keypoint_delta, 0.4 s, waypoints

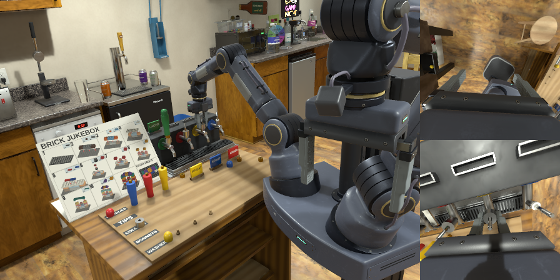R -82 528 1492, 0 100 0, 84 0 55, 27. L 167 245 397, 0 100 0, -73 0 69, 110. Base. Camera 674, -3 38 93, 100 8 0

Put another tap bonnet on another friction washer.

R498501499504500538497500460 L500500500499500500499500500 B500500500
